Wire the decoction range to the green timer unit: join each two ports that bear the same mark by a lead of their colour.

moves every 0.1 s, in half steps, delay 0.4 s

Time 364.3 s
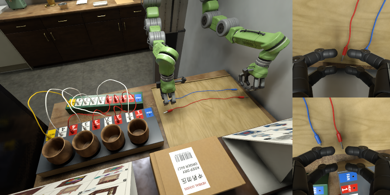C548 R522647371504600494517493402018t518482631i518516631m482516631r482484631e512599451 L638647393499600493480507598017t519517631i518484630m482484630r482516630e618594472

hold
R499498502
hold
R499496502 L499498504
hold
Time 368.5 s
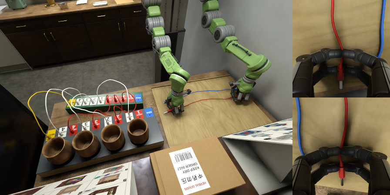C548 R534671375500600500542500409000t518495628i518504629m482511628r482489628e518606451 L633671395500600500507500600000t519505628i518496628m482488628r482510627e616603471

R503448503499502498500i500468467 L498448501
R510438507497506495500 L492438500497496503500
R520434516496510491500e499494510 L480432497493492510500
R533434524493516481500e501496504 L469432491491486518500e503496497
R544436529491522474500e496508528 L460436487490482522500
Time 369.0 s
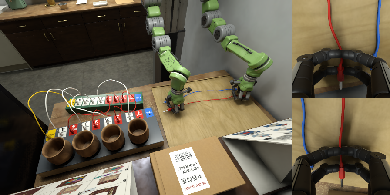C548 R534665375500600500542500409000t519494629i518505629m482511628r482490628e518604451 L633665395500600500507500600000t519505629i518496629m482488628r482510627e616600471

R548436530489526472500e497508534 L457436482487482523500e502494494
R549432526489526472500 L456430479487482525500
R545432525491526473500 L458430480487480525500
R543426523489526472500 L461426477486480527500
R540424522489526472500 L463424475486480527500
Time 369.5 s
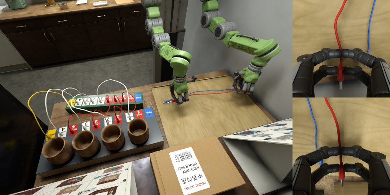C548 R542648379514599492529488405000t519494629i518505629m482511628r482490628e517605459 L626648392488599492495507600000t519505629i518496629m482488628r482510627e616597472

R538420521490526470500 L465420476485480525500
R534418518490526470500 L468418474485480525500
R531416517489526472500 L472416475487480525500
R527414516489524472500 L474412474486480527500
R522410517489524472500 L476410475484480527500
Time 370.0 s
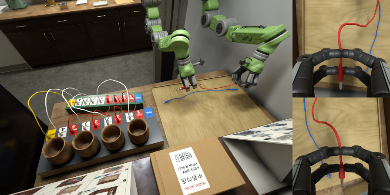C548 R555629384534591477501475403000t519494629i518505629m482511628r482490628e516606468 L615629385468592476475516595000t519505629i518496629m482488628r482510627e617592473

R518408516489526472500e501500513 L480408474485480525500
R515406515489526472500 L482406474485482525500
R511406513489526472500 L484406475487482525500
R507416512490522476500 L488416478488484521500
R505438512493516481500 L492438485491486516500
